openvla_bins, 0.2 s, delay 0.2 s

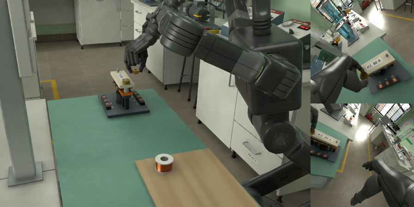R 14 -294 1435, -2 91 42, -100 -1 -1, 96, tips 15 -12 123, 21 106 124, 4 106 125, -13 107 122, -28 104 102. L -71 -126 1209, -3 90 43, 92 -15 37, 12, tips 16 -29 124, 15 -66 125, 7 -44 65, -10 -41 58, -22 -41 52. Base. Camera 556, 2 -91 -42

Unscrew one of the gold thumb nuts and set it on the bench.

128 128 128 128 128 128 255 128 128 128 128 128 128 128 128 128 128 128 128 128 128 128 145 156 119 128 132 130 0 127 127 128 128 128 128 128 128 128 128 128 128 128 128 128 128 128 128
